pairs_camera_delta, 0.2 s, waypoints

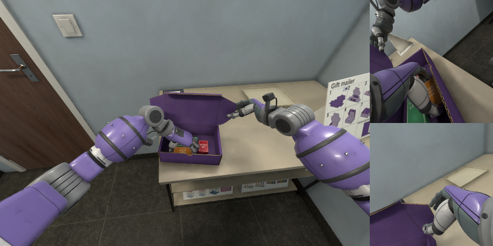R 190 -46 579, -72 17 67, 49 -56 67, 48, tips 15 15 124, 21 78 125, 4 78 125, -13 79 122. L -9 126 603, 0 69 72, -100 -4 4, 71, tips 16 -4 124, 22 -90 125, 4 -90 124, -12 -90 121. Base. Camera 1357, 0 -70 -72

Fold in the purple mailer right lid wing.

R: position x=+21 y=+3 z=-3 rotation rx=-1.5 ry=-3.8 rz=-8.2 thumb thumb_x=+0 thumb_y=+0 thumb_z=+0 index index_x=+0 index_y=+0 index_z=+0 middle middle_x=+0 middle_y=+0 middle_z=+0 ring ring_x=+0 ring_y=+0 ring_z=+0 | L: position x=-1 y=+3 z=+2 rotation rx=-0.2 ry=-0.2 rz=+0.2 grip=-15 thumb thumb_x=+1 thumb_y=-22 thumb_z=-1 index index_x=+0 index_y=+11 index_z=+0 middle middle_x=+0 middle_y=+7 middle_z=-1 ring ring_x=+0 ring_y=+3 ring_z=+0 | base forward=+0 left=+0 turn_left=+0.0
